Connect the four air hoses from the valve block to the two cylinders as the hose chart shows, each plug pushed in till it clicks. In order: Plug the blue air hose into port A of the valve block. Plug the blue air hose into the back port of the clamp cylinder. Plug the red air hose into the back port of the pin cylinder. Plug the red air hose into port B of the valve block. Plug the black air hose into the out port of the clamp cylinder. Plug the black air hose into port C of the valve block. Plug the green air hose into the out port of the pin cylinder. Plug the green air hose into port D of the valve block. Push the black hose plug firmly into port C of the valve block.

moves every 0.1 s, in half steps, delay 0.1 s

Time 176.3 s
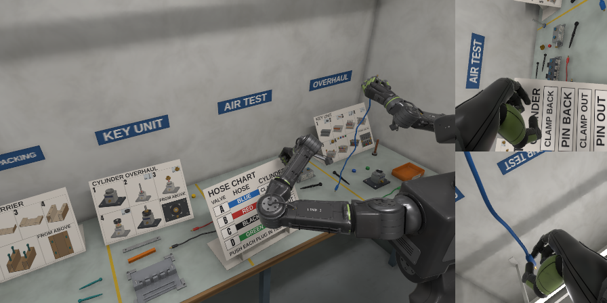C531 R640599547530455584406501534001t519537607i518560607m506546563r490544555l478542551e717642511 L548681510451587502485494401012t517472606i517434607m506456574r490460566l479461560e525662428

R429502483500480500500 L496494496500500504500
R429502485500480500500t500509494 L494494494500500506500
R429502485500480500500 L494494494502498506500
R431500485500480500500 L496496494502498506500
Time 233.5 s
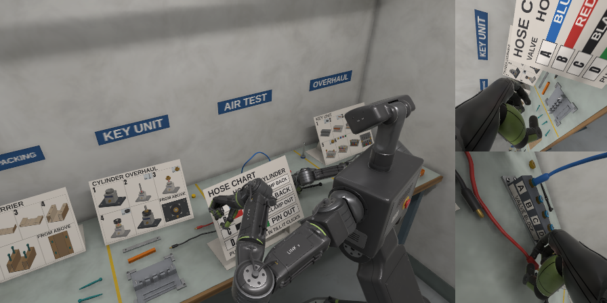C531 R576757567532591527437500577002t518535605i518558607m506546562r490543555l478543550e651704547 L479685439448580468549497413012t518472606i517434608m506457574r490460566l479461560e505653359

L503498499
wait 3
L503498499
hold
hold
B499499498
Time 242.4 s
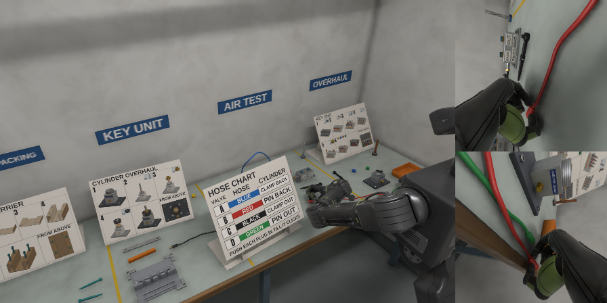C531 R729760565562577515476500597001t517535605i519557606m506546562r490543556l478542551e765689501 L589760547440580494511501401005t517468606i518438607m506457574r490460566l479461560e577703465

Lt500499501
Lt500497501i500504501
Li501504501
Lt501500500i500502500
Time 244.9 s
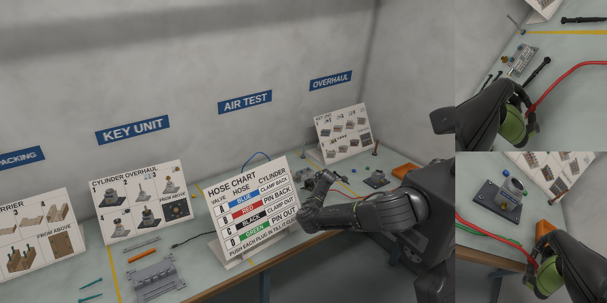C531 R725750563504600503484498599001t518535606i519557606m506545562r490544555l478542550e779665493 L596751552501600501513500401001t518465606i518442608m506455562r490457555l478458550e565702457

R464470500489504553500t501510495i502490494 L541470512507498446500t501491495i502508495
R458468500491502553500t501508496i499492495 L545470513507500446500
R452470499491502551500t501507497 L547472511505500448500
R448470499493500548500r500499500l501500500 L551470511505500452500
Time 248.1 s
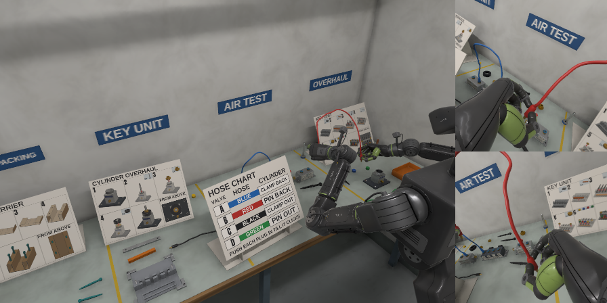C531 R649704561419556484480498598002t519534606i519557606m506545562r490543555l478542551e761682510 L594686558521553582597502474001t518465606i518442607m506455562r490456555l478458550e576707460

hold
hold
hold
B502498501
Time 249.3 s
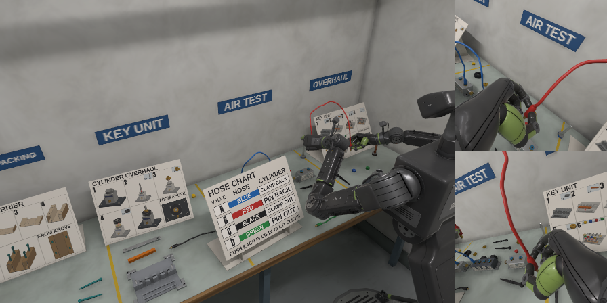C531 R644705594421556477471499596002t519534606i519557606m506545562r490543555l478542551e760683552 L590687586513554583599503483001t518465606i518442607m506455563r490457556l478458551e581707486

L498494489 B543467521
B536472517
B527479513
Rt499508496 B518487508
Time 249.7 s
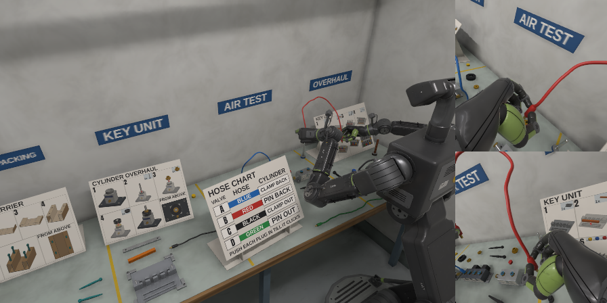C531 R640705611422556473466499594002t519534606i519557606m506545562r490543555l478542551e759683573 L587687600508554584599503488001t518465606i518442607m506455563r490457556l478458551e582707498

hold
hold
hold
hold
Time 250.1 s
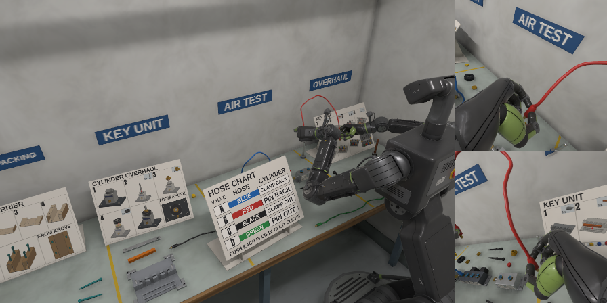C531 R639704613422556472465498594002t518535606i519557607m506545562r490543555l478542551e758683579 L585686602508554584599503489001t518465606i518442607m506455563r490457556l478458551e582708502

Lt500492496
hold
hold
hold
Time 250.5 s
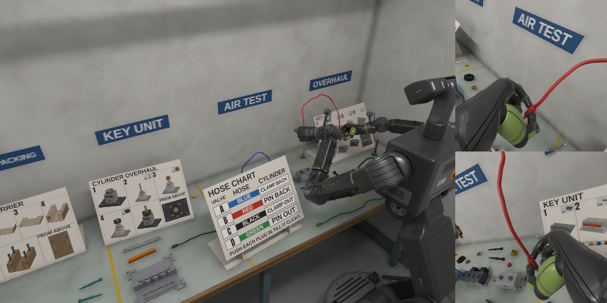C531 R639705614422556472465499594002t517535606i519557607m506545562r490543555l478542551e758683579 L586686603508554584599503489001t518465606i518442607m506455563r490457556l478458551e583707503

hold
hold
hold
hold
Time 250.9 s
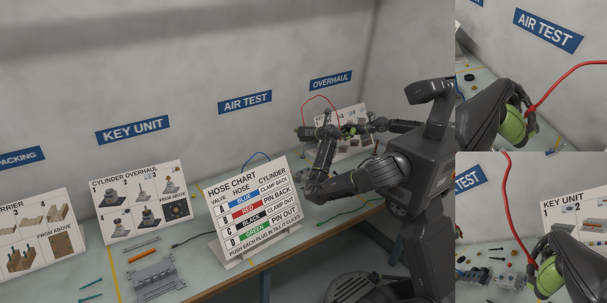C531 R639704613422556472465498594002t517535606i519557607m506545562r490543555l478542551e758683579 L586686602508554584599503489001t518465606i518442607m506455563r490457556l478458551e583707502

hold
hold
hold
hold
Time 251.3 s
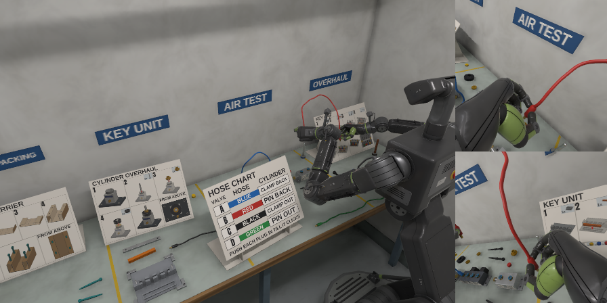C531 R639704613422556472465498594002t517535606i519557607m506545562r490543555l478542551e758683579 L586686602508554584599503489001t518465606i518442607m506455563r490457556l478458551e583707502

hold
R491504496502502501500 L489514487500496500500
R481510493502504501500 L478532474500490500500
R471516491501506502500 L464550462501482502500
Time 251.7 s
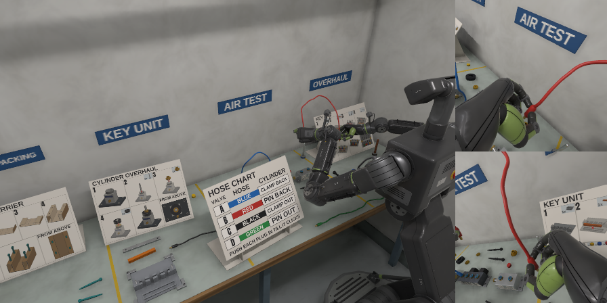C531 R638706613422556473466498594002t517535606i519557607m506545562r490543555l478542551e756685579 L583690600505554584600503492001t518465606i518442607m506455563r490457556l478458551e583709499

R464520489503510503500 L456562454501476502500
R458526487503510503500 L451572448501472502500e502530445
R454528486505512503500t501509496i502491495 L450576446501468502500e503528447
R452530487505512505500 L449578443501464502500e512528454
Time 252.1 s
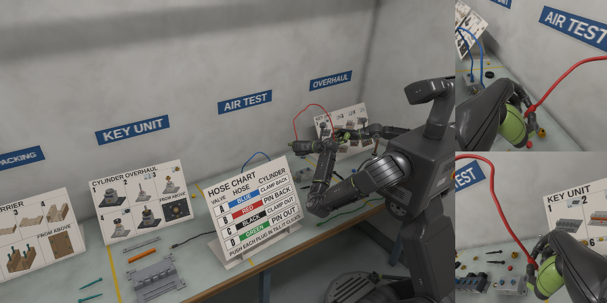C531 R630711612419555479472495596001t517535606i519557607m506545562r490543555l478542551e750693578 L574703591490553584599505509001t518465606i518442607m506455563r490457556l478458551e583715491

R450532485505512505500 L449578443501460502500t499491495i502511493e520528462
R448532486505514503500 L450574444501454502500t499492496i502510494e525524474
R446534486505514503500 L452572444501450502500t500489495i503512493e530520487
R446534486505514505500 L456568445501448502500t501487494i503514491e533516498
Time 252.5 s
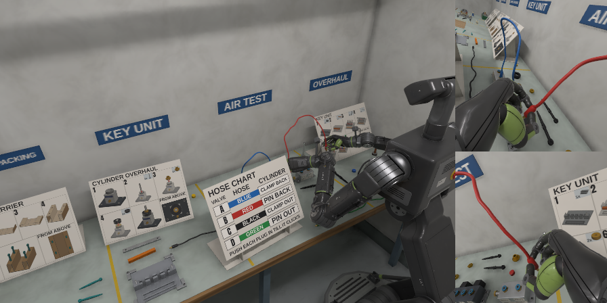C531 R618719609416553490482491598001t518535606i519557607m506545562r490543555l478542551e735710570 L561721577459552575590506544001t516465606i520442607m506455563r490457556l478458551e588721481

R450534487505514505500 L460562446501448502500t502485492i502515489
R455530488505512503500t501510495i502490494 L469554453501450502500t503484491i497515489
R461522490503510503500 L475542461501456502500t505482490i502518486
R471516492503508503500t500508496i500492495 L483530469499466502500t505481489i504519485
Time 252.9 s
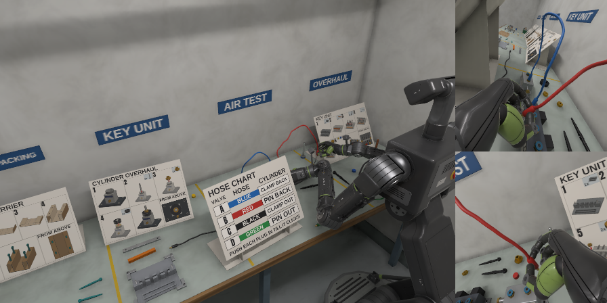C531 R609725608414551498490488599001t517535606i521557607m506545562r490543555l478542551e726718563 L553733568437550559571507570000t515464605i519443608m506455563r490457556l478458551e594724483

R481512493502506501500t501508497 L489518479499476502500t505483490i503518486
R491504496502504501500 L495508488500486500500t504487493i502515489m500500499r500499499l500499499
R499498498 Lt504492496i502511492
Lt503493497i501509493
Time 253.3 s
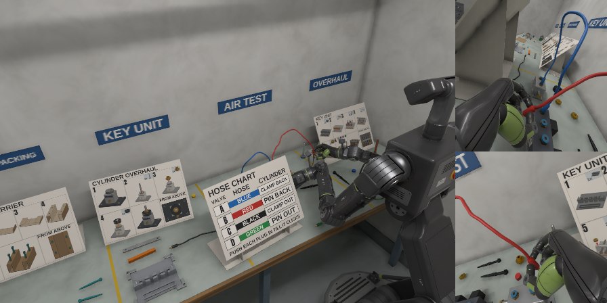C531 R605728607413550502494486599001t517535606i519557606m506545562r490543555l478542551e719722558 L551737563428550549560508580000t515464605i520443608m506455562r490457555l478458550e598724486

hold
Lm500500501l500500501
hold
hold
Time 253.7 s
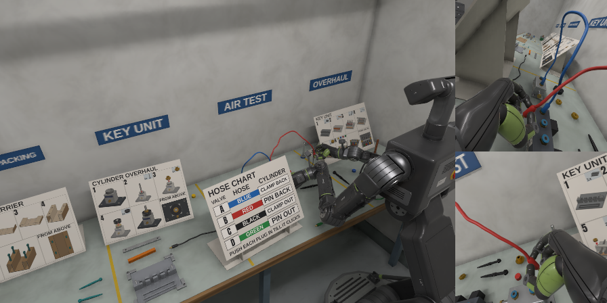C531 R605728607413550502494486599001t517535606i519557606m506545562r490543555l478542551e719722558 L551737563428550549560508580001t517465606i518442607m506455562r490456555l478458550e598724486

R502496501
L502496499
hold
hold
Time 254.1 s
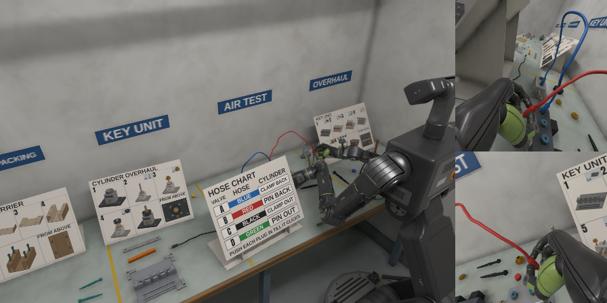C531 R605728607413550502494486599001t517535606i519557606m506545562r490543555l478542551e719722558 L551736564428550549560508580001t517465605i519442607m506455563r490456555l477458551e598724486

hold
hold
hold
L489500512502500501500
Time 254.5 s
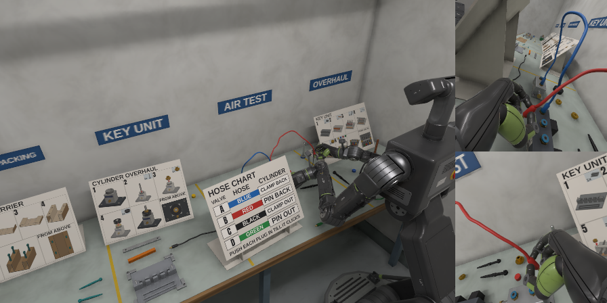C531 R605728607413550502494486599001t517535606i519557606m506545562r490543555l478542551e719722558 L551736564428550549560508580001t517465605i519442607m506455563r490456555l477458551e598724486

L477500525502498501500
L471500534502498501500
L470500536503498503500e490480539
L471500534503498503500e488478538
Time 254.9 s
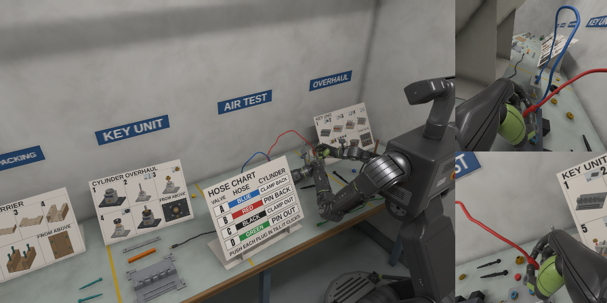C531 R605728607413550502494486599001t517535606i519557606m506545562r490543555l478542551e719722558 L545737570427548548558507581001t517465605i519442607m506455563r490456555l477458551e597721493

L472502528502498501500t502490496i502511493r500501501
L479506517t503488494i503513491
L484510506502500501500t502490496i502511493
L489508501t502491496r499500500
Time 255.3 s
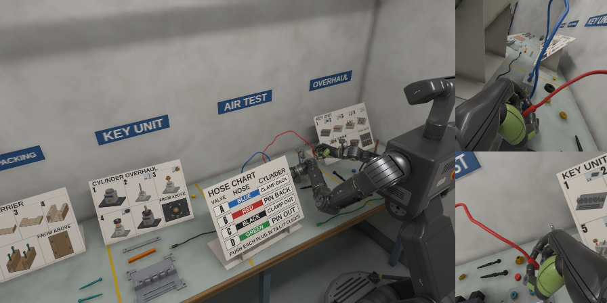C531 R605728607413550502494486599001t517535606i519557606m506545562r490543555l478542551e720722558 L540739575426547548557506582001t517465605i518443607m506455563r490457556l478458551e596718498

R501498498 L492506498t501492497i502509494
L495504497
L495506497
L497506497
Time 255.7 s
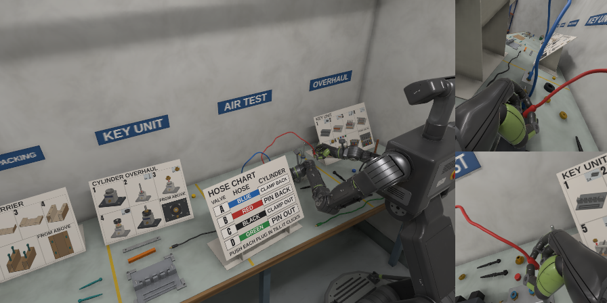C531 R605728607413550502494486599001t517535606i519557606m506545562r490543555l478542551e719722558 L538740575426547548557506582001t517465606i519443607m506455563r489457556l477458551e595718498

L497504497
L499504498
L501504498
L505504495
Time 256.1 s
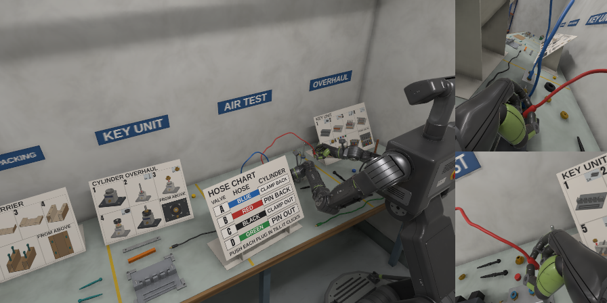C531 R605728607413550502494486599001t517535606i519557606m506545562r490543555l478542551e719722558 L538742575426547548557506582001t517465606i519443607m506455563r489457556l477458551e595718498

L510504492
Rt502508496 L513502491
L513502491t501490496i502511493
L510504494t502487494i503513491
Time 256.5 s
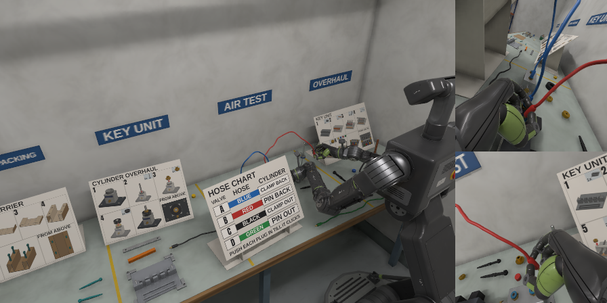C531 R605728607413550502494486599001t517534606i519557606m506545562r490543555l478542551e719722558 L539742573426547549557506582002t518465606i518442607m506455563r489457556l477458551e596719496

L507506496t502485492i504515489
Lt502483490i504517488
Lt502481489i504519487
L504502499t502480488i505519486
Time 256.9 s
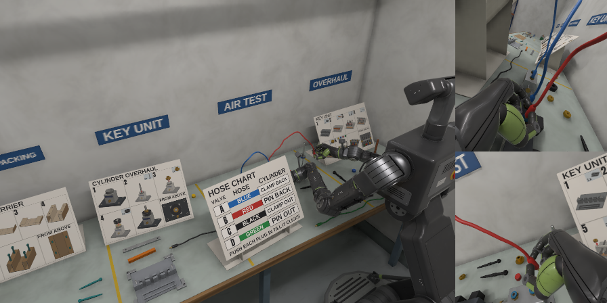C531 R605728607413550502494486599001t518534606i519557606m506545562r490543555l478542551e719722558 L540743573426547548557506582002t518465606i519442607m506455563r489457556l477458551e596719496

hold
hold
hold
hold
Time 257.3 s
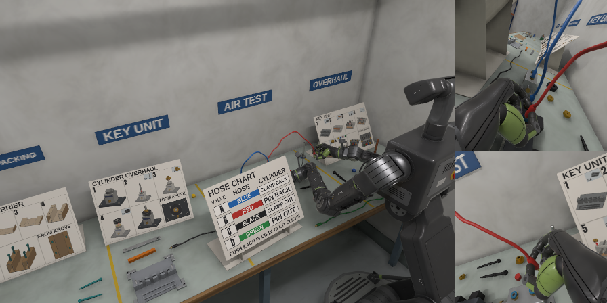C531 R605728607413550502494486599001t518534606i519557606m506545562r490543555l478542551e719722558 L540743573426547548557506582001t518465606i518442607m506455563r489457556l477458551e596719496

L506504500
L510510501
L512514503
L514512504
